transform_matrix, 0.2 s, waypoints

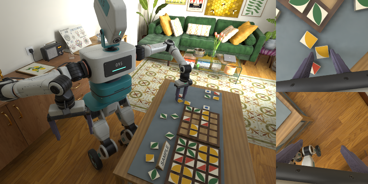R 350 -390 241, 0 0 -100, -42 -91 0, 128. L 339 443 43, 0 0 -100, -30 -95 0, 55. Base. Camera 905 -510 818, -62 55 -57, 65 76 2
right matrix: 0.907 -0.422 0.002 0.350 -0.422 -0.907 0.004 -0.390 0.000 -0.004 -1.000 0.241; gripper: 0.128
left matrix: 0.954 -0.299 0.000 0.339 -0.299 -0.954 0.003 0.443 -0.001 -0.002 -1.000 0.043; gripper: 0.055
base: 0.000 0.000 0.000

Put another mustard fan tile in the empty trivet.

right matrix: 0.907 -0.422 0.002 0.350 -0.422 -0.907 0.003 -0.390 0.000 -0.004 -1.000 0.241
left matrix: 0.955 -0.298 0.000 0.339 -0.298 -0.955 0.002 0.442 0.000 -0.002 -1.000 0.031
